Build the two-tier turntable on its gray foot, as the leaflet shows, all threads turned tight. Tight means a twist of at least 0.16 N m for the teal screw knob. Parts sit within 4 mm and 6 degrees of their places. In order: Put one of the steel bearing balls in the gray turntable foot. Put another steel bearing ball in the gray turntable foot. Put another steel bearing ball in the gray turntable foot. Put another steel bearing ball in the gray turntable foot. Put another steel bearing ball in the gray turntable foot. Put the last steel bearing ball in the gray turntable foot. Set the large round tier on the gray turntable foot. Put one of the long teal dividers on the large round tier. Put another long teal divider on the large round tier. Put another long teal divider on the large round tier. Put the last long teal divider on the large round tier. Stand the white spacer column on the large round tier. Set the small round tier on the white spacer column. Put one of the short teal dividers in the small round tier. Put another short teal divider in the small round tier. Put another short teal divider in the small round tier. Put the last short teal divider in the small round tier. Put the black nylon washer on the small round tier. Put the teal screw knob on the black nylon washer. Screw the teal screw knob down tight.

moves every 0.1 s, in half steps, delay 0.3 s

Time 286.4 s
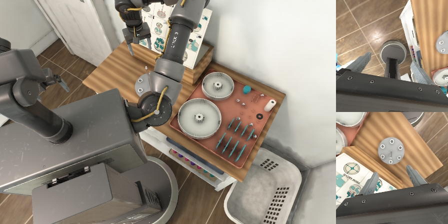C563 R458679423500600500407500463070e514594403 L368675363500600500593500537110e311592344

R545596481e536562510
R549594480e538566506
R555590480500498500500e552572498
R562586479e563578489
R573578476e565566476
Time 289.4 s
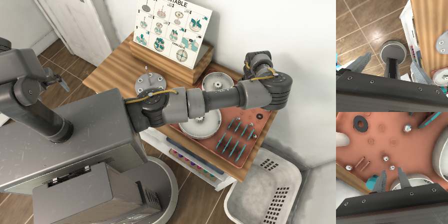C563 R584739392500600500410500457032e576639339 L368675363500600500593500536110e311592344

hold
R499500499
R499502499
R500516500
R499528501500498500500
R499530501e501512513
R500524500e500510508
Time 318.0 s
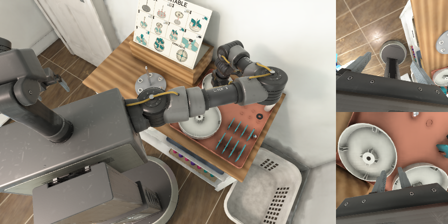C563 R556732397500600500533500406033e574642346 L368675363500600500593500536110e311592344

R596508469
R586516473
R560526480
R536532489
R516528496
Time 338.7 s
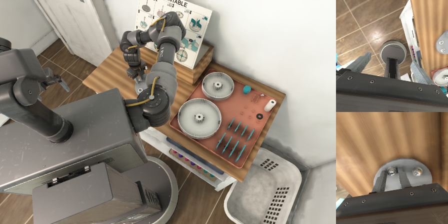C563 R443745429500600500567500574033e494645421 L368675363500600500593500536110e311592344

R516452521500520500500
R524458527500528500500
R528462531500536500500
R530468527500536500500
R533474524500536500500
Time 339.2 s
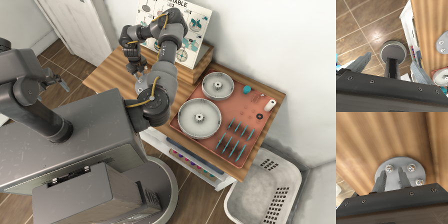C563 R446736433500600500575500566033e499638420 L368675363500600500593500537110e311592344

R536478519499538499500
R538482512500538500500e527486491
R542484505500538500500
R544488498500536500500
R549492491500536500500
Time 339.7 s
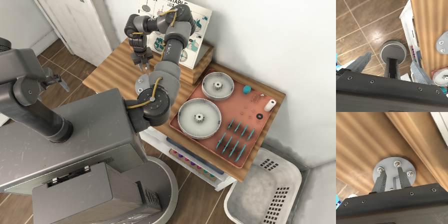C563 R454729439500600500592500540033e505636418 L368675363500600500593500536110e311592344

R552494485500538500500e548492481
R552498477500536500500e543484479
R555502471500536500500
R558502466500536500500
R561504460500538500500
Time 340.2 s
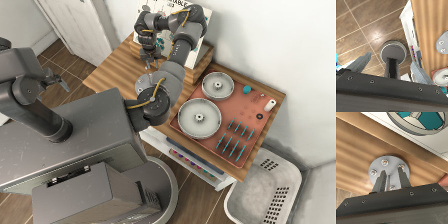C563 R468726437500600500600500501033e520632413 L368675363500600500593500536110e311592344

R564506458499538499500
R567506455499536499500
R570506452500536500500
R574506451500536500500
R582506450500536500500
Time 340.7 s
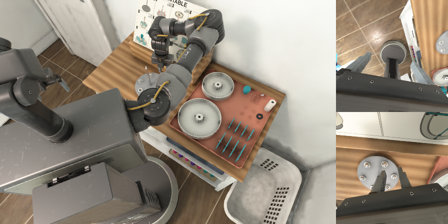C563 R483727428500600500595500470033e533634406 L368675363500600500593500536110e311592344

R587504450500538500500
R591502455499538499500
R594500458499536499500
R598500462500536500500
R604500465500534500500
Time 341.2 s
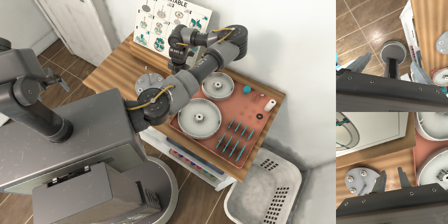C563 R504728415500600501579501439033e554638388 L368675363500600500593500536110e311592344

R608500470500534500500
R606498474499534499500
R607500478499532499500e526504425
R606500482500530500500e520488436
R608500485500530500500e514476450 Le501498501
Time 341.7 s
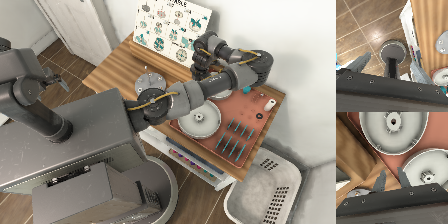C563 R532728406499600500554501416033e570643362 L368675363500600500593500537110e311592344

R608502488500530497500e509468462
R608504491500528497500e505466476
R608504494501526499500e499470490
R609504495501528499500e500486494
R609506495501528499500
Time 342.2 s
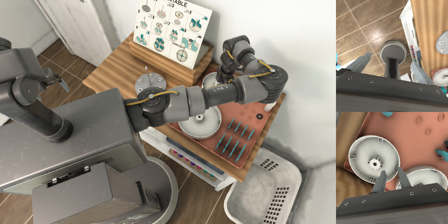C563 R564729401500600500524500403033e575638345 L368675363500600500593500537110e311592344

R608508496500526500500
R606510498499526499500
R602514499499526499500
R603520498500526497500
R586526500500520497500
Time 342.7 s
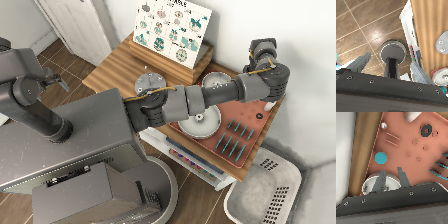C563 R592730399499600500501500400033e574636346 L368675363500600500593500536110e311592344

R564532502501514499500
R538532503501508499500
R514526501499504499500
R500518500
R497510500
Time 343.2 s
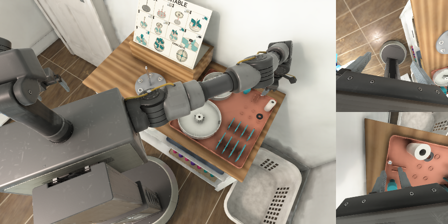C563 R616736399499600500481500402033e569644363 L368675363500600500593500537110e311592344

R499506501
hold
hold
hold
hold
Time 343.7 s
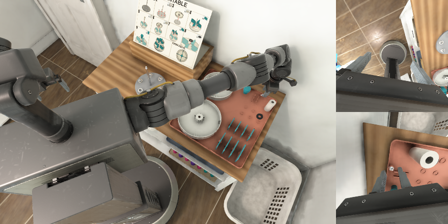C563 R618740399500600500479500402033e567647366 L368675363500600500593500537110e311592344

R499510501
R497522503
R497524503
R500518503
R500512500
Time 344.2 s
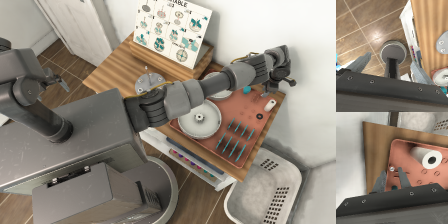C563 R618742400500600500479500402033e567647367 L368675363500600500593500536110e311592344

R499506499
hold
hold
hold
R499500496
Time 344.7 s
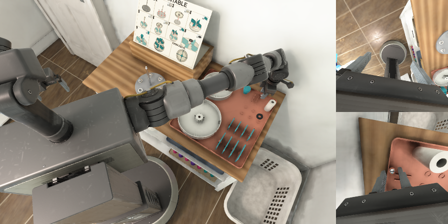C563 R618746400500600500479500402033e567649367 L368675363500600500593500537110e311592344

R498500489
R496500484
R497500481
R496500484
R498500486
R498500486
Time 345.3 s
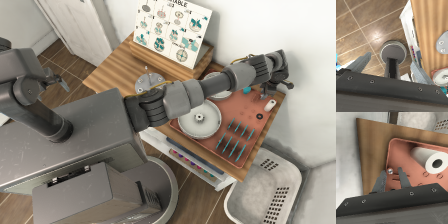C563 R617746398500600500479500402033e568647365 L368675363500600500593500537110e311592344

R496500484
R495500483500500500500
R496498484
R498492489
R499486493
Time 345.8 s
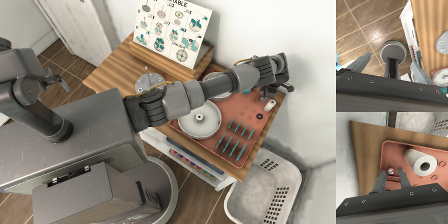C563 R616746394500600500479500402033e570644361 L368675363500600500593500537110e311592344

R497482497
R499478499
R500482497
R500488500
hold
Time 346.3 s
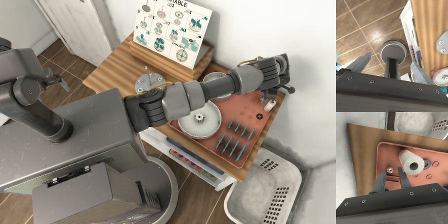C563 R616743391500600500479500402033e572640356 L368675363500600500593500537110e311592344

hold
R499500499
hold
R499500499500498500500
R496500501500488500500
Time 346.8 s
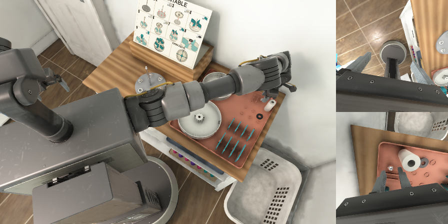C563 R616741391500600500479500402033e572639356 L368675363500600500593500536110e311592344

R491498502500478500500
R489498502501464501500
R487498501500454503500e503498497
R484498501500446503500e502500496
R483496502500440503500
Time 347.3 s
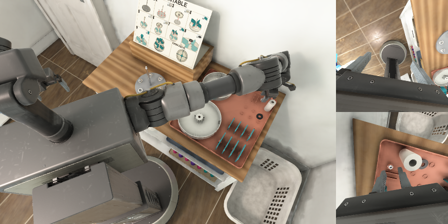C563 R614741392500600500491500400033e572639356 L368675363500600500593500537110e311592344

R486496499500438503500
R487498495497438503500
R489498494497438503500
R490498495498438504500
R492496494497438503500
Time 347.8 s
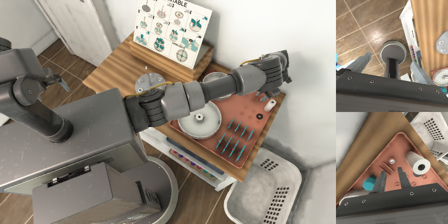C563 R611740391497600499544500410033e572637355 L368675363500600500593500537110e311592344

R495496494499438501500
R497496494499440501500
R500496494497440503500
R502498496496438501500
R504498499494438500500
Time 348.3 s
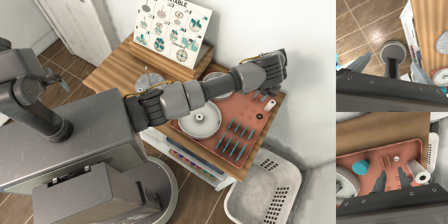C563 R609739390497600495589500455033e572635356 L368675363500600500593500536110e311592344

R507498502494438500500
R510496502496438501500
R511496503494438500500
R513496505494438497500
R515498508494438497500
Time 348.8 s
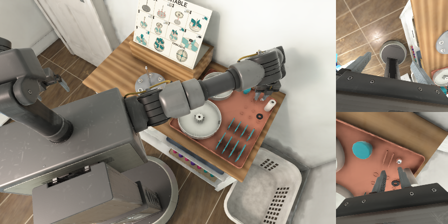C563 R610739390501599490600500507033e571635358 L368675363500600500593500537110e311592344

R517498509496442498500e500508506
R515500508496446498500e500508503
R514500506497454497500e501502499
R510500505497468497500
R507502505499480499500
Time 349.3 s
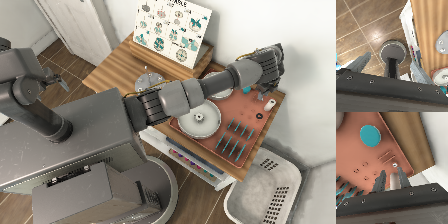C563 R614738392509599488580500560033e570636361 L368675363500600500593500537110e311592344

R504508502499490499500
R501512501
R500512500
R499508499
R499504499
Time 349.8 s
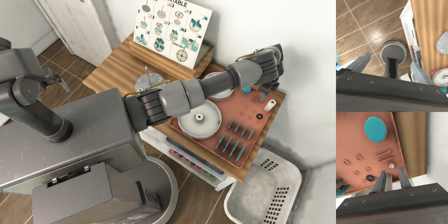C563 R616739393513598489565500576033e570638361 L368675363500600500593500537110e311592344

hold
hold
R501514499500498500500
R500528497
R499532499
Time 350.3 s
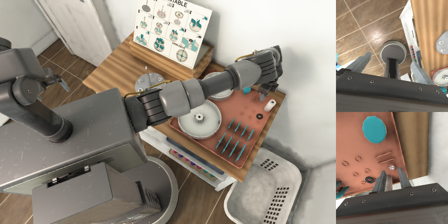C563 R616741393514598489565500576033e570639362 L368675363500600500593500537110e311592344

R500524500
R501516499
R501508499
R499504499
hold
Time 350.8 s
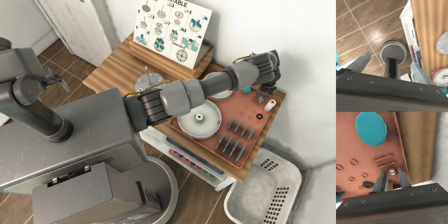C563 R616747392513598489564500577033e569643364 L368675363500600500593500536110e311592344

R500500500
hold
R500500500500500500468
hold
hold
hold
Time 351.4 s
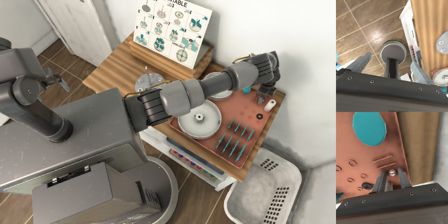C563 R616748392514598489564500577033e569644364 L368675363500600500593500537110e311592344

R499496499
R497480500
R494464503
R476456503501496501500
R452458503503492503500
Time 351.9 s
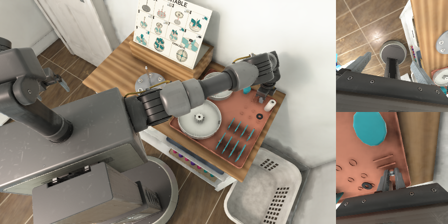C563 R616748392514598489564500577016e569643364 L368675363500600500593500537110e311592344

R427464507503490503500
R406470510503488506500
R398476512503486506500
R395480512503486506500
R392484512503484506500
